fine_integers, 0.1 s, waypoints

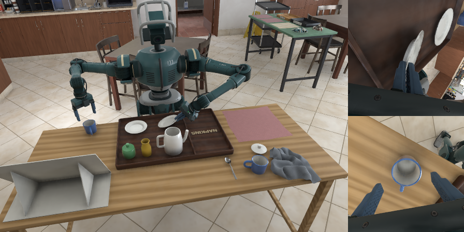R 222 -462 121, 1 0 -100, -64 77 -1, 94. L 291 66 65, -33 -66 -67, -30 -60 74, 4. Base. Camera 1436 -107 863, -82 11 -56, 16 99 -4
22223,-46247,12092,-10699,29446,-120,9361,29143,6598,6528,22600,-5301,-2397,396,0,0,0

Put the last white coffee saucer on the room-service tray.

22267,-46233,12063,-10659,29475,-118,9361,29135,6586,6243,22614,-5316,-2281,598,78,-22,3
